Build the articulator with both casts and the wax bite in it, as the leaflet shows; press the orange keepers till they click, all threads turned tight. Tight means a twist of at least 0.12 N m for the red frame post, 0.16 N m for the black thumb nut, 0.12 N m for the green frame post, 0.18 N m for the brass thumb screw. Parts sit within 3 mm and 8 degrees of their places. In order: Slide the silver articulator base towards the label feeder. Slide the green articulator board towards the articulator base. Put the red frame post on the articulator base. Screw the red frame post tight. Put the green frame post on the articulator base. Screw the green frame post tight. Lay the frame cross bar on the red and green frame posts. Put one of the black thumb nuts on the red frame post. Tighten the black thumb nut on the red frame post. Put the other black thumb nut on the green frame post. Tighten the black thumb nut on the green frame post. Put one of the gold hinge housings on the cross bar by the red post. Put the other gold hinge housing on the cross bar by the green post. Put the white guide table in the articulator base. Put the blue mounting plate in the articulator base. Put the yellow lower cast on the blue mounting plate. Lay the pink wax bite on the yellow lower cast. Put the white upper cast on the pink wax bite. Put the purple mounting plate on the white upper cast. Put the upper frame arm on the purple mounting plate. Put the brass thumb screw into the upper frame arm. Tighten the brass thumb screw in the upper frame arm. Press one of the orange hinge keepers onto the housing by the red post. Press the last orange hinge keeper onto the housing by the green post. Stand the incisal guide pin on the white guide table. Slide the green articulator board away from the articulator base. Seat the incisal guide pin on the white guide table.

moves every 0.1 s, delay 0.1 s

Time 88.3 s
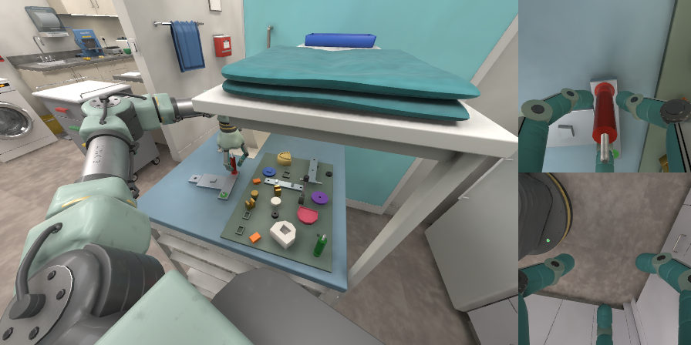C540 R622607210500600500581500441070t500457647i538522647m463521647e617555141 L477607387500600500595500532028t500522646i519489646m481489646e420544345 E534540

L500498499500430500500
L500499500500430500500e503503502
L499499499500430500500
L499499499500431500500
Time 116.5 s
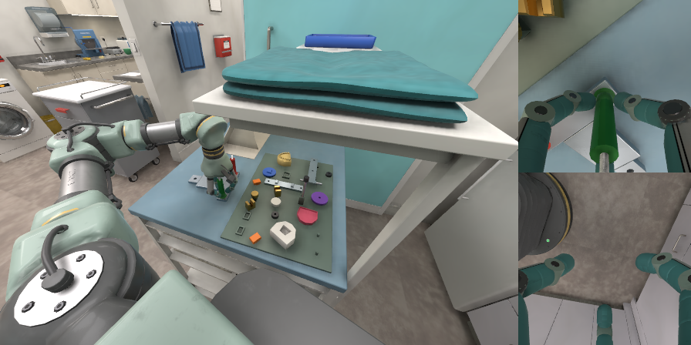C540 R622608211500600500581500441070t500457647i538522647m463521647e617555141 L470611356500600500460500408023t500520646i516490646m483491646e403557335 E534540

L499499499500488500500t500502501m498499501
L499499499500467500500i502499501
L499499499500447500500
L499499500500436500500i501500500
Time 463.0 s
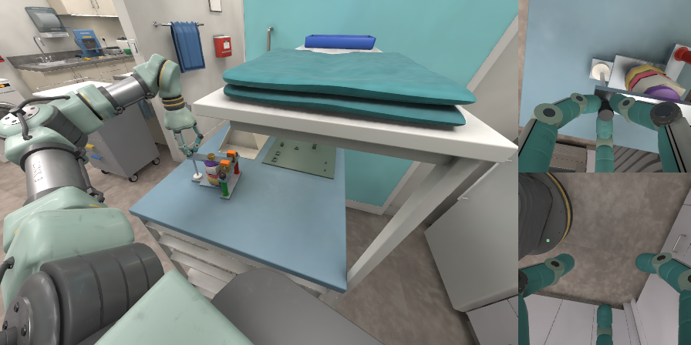C540 R623609211500600500581500441070t500457647i538522647m463521647e617554141 L442587382506600497587497550012t500514647i511493646m487493646e397544329 E534540

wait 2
L499500499t500496498i496503498m505503498
Lt500499499i499501499m502501499
Lt500501500i501500500m499500500
Lt500502500i502499500m498499500
L500499499t500503500i503498500m497498500
Lt500504500i504498500m496498500
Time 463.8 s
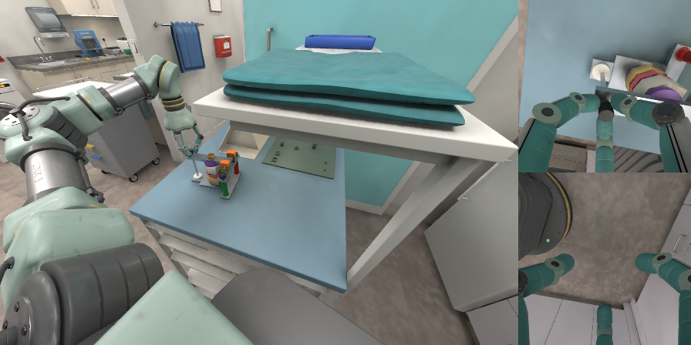C540 R623609211500600500581500441070t500457647i538522647m463521647e617554141 L441588382506600497587497550015t500516647i512493646m486492646e397544329 E534540

Lt500506500i507496500m495497500
hold
hold
hold
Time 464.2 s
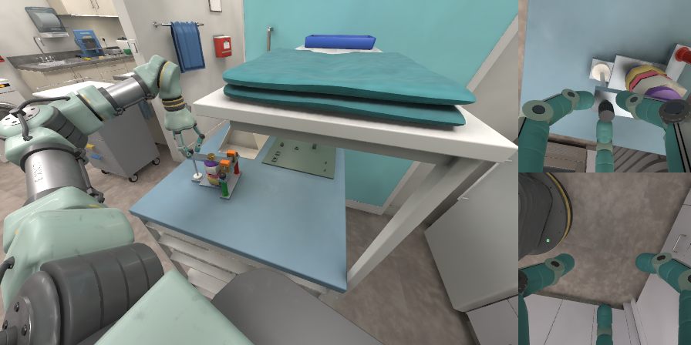C540 R623609211500600500581500441070t500457647i538522647m463521647e617554141 L441588382506600497587497550028t500522647i519489646m481489646e397544329 E534540

L499497499
L499486499
L497473500t500505500i504498500m496498500
L487460505500500501500m495497500
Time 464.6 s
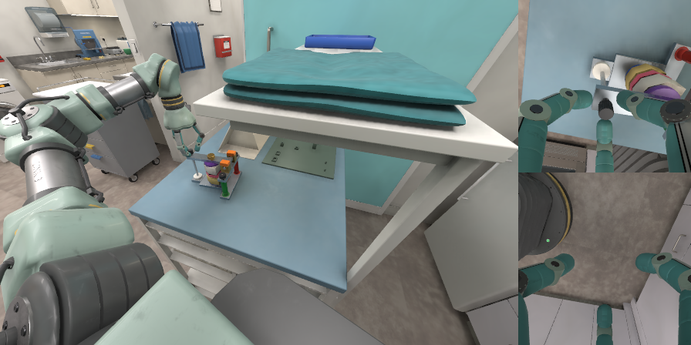C540 R623609211500600500581500441070t500457647i538522647m463521647e617554141 L441586382506600497587497550030t500523647i520488646m480489646e397544329 E534540

L475451512501500502500t500504500i504498500
L464444520502500504500
L461439526503500504500
L466443524503500504500
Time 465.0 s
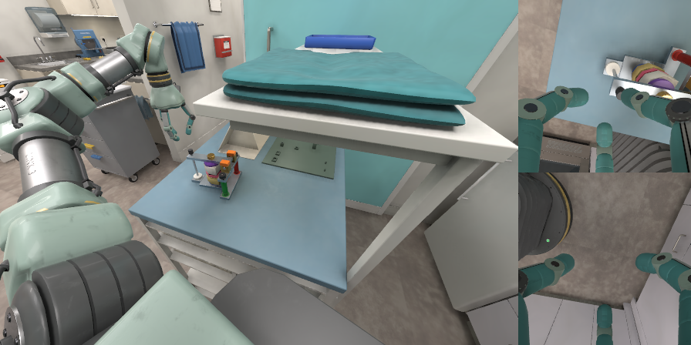C540 R623609211500600500581500441070t500457647i538522647m463521647e617554141 L433570387504600498587498550040t500528647i524486646m476486646e400536329 E534540

L475453518502500503500
L486470510
L494485504501500502500
hold
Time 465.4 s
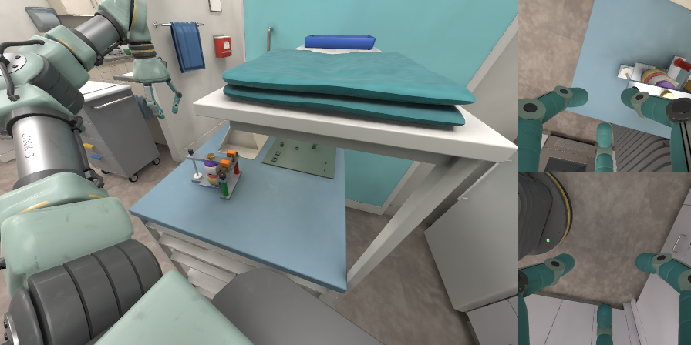C540 R623609211500600500581500441070t500457647i538522647m463521647e617554141 L425556393501600500587499550040t500528647i524486646m476486646e407523330 E534540

L499498499
hold
hold
hold
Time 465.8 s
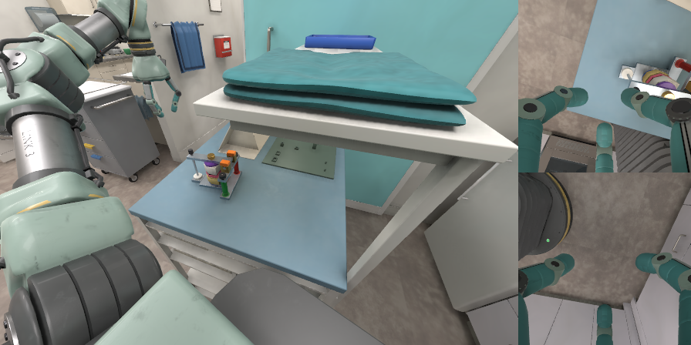C540 R623609211500600500581500441070t500457647i538522647m463521647e617554141 L425555393500600500587500550040t500528647i524486646m476486646e408522330 E534540

hold
hold
hold
hold
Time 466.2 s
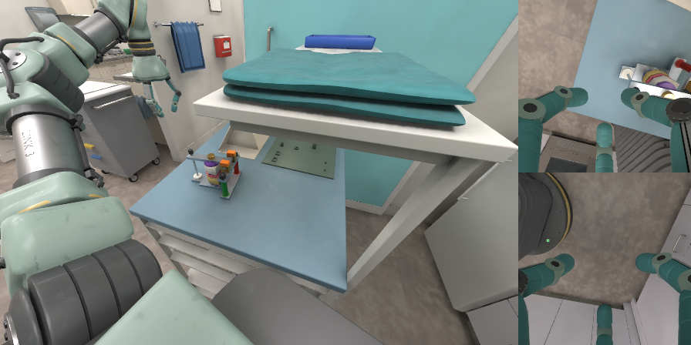C540 R623609211500600500581500441070t500457647i538522647m463521647e617554141 L425555393500600500587500550040t500528647i524486646m476486646e408522330 E534540

done
